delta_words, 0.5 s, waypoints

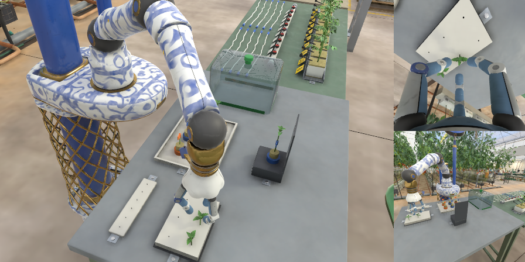R 26 634 455, -1 100 0, 100 1 -1, 36, tips 0 -26 146, 23 13 147, -22 13 147. Base. Camera 719, 2 65 76, 100 -3 0

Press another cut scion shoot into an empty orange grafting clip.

R down 11 away 3 tipaway 0 open 1t500500500i500500500m500500500 B500500500
